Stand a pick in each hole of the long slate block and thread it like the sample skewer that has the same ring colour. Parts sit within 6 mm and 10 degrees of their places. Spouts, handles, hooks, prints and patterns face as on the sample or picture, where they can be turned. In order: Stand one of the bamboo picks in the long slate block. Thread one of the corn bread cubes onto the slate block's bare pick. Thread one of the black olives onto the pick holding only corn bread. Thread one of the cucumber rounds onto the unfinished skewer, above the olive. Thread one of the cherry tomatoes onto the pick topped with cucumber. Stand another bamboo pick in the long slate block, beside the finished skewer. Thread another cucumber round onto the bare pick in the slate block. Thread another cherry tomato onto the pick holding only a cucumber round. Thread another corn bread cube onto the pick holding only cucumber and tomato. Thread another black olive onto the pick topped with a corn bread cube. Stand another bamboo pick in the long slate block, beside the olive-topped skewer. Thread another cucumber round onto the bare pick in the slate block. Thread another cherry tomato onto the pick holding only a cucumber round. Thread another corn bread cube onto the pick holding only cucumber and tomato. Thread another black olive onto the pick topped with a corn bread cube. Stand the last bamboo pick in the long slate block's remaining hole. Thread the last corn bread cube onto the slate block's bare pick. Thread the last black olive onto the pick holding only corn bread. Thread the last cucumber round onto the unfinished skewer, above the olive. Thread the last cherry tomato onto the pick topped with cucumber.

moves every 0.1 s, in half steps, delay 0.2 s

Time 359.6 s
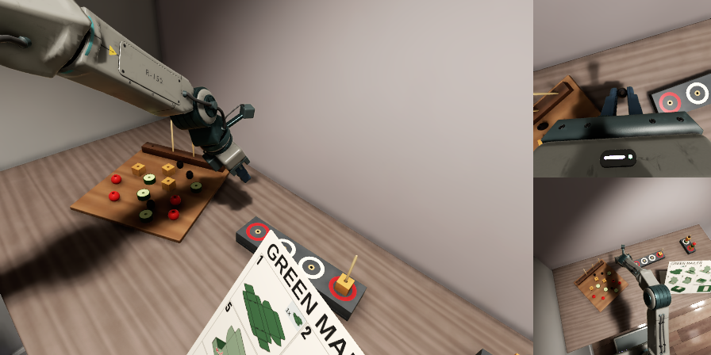C538 R500615395542586527553500415017e429516320

R563472422501536498500
R563476418500536500500
R566478417500538500500
R564478421500538500500
R564478421500538500500
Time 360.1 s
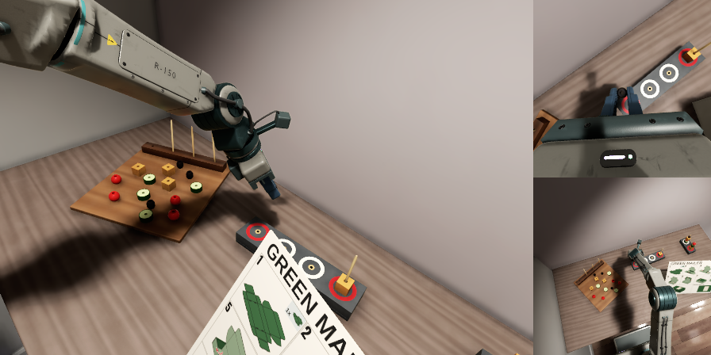C538 R519608370549587509517500401017e430515315

R562478420500536500500
R562480420498536499500
R561484422498538499500
R558488429500538500500
R546494443500536500500
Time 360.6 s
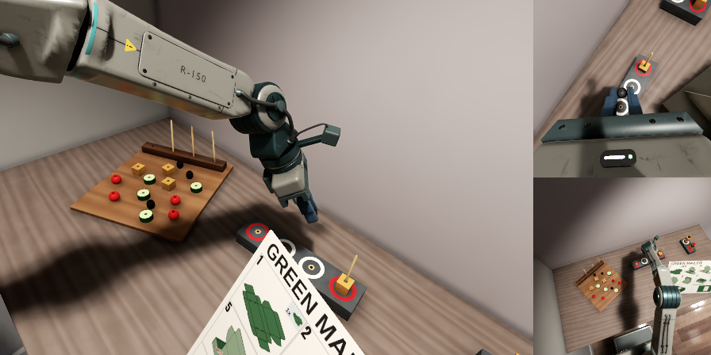C538 R535602348549587491481500402017e435520312

R532500456500534500500
R517506477500522500500
R505508494
R500504500
hold
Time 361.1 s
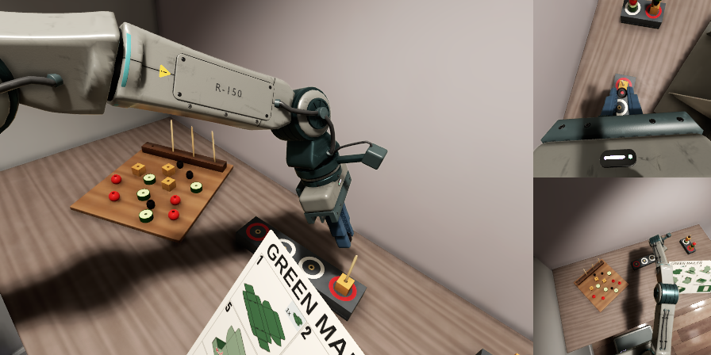C538 R543603338545587480459500409017e440527313

hold
R511502497
R520502492
R525506491
R523508490
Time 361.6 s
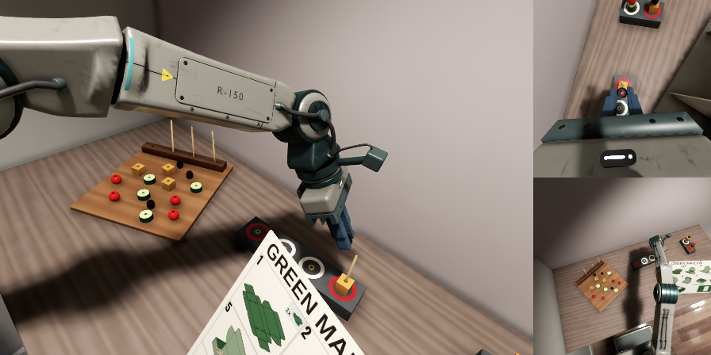C538 R544603338545587480459500409017e441530313

R515512492
R506512497
R503516499
R500518500
R500524500
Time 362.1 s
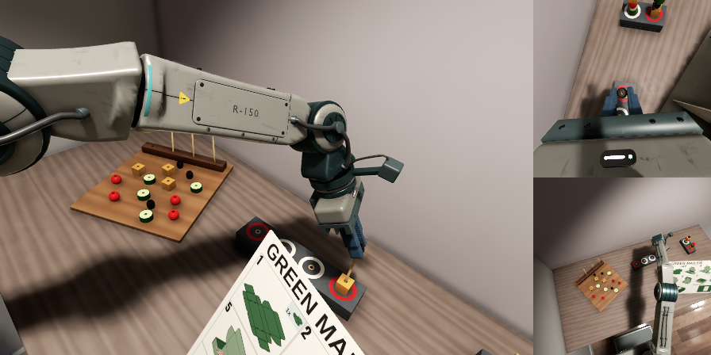C538 R548606336545587480459500409017e444535313

R500530500
R499534502
R499536502500500500500
R498536499
R498536499
